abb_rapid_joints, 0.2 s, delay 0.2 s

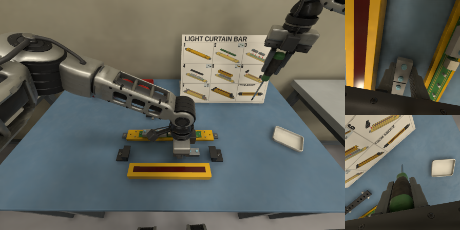R joints 105 50 -97 69 -82 97 -132, 526 -361 227, 0 0 -100, -48 -88 0, 29. L joints 91 4 -115 100 87 -65 4, 336 -38 20, 0 -1 -100, 100 -4 0, 27. Torso joints 456. Base. Head -2 49. Camera 118 -3 467, 66 -3 -75, -4 -100 0
T_ROB_R: MoveAbsJ [104.5,50.0,-97.4,69.5,-82.3,96.9,-131.7], vmax, fine, tool0;
T_ROB_R: g_MoveTo 28.8;
T_ROB_L: MoveAbsJ [91.4,4.0,-114.8,100.4,87.0,-65.2,4.2], vmax, fine, tool0;
T_ROB_L: g_MoveTo 27.3;
Set_torso [456.3];
Set_base [0.0,0.0,0.0];
Set_head [-2.4,48.7];

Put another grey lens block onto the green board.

T_ROB_R: MoveAbsJ [104.7,50.0,-97.4,69.4,-82.3,97.0,-131.8], vmax, fine, tool0;
T_ROB_R: g_MoveTo 19.2;
T_ROB_L: MoveAbsJ [95.7,4.9,-112.1,100.3,92.2,-67.4,1.3], vmax, fine, tool0;
T_ROB_L: g_MoveTo 17.4;
Set_torso [455.3];
Set_base [-0.1,0.0,0.0];
